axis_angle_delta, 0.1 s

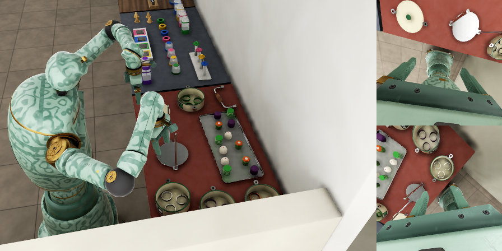R 454 -263 1112, 12 -10 -99, -64 -76 0, 54. L 403 86 1095, 0 0 -100, 0 -100 0, 110. Base. Camera 327 -1158 2134, 17 68 -71, 97 -23 2

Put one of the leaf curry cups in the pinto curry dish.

right position: 0.0 0.0 0.0
base: 0.1 -0.1 0.3
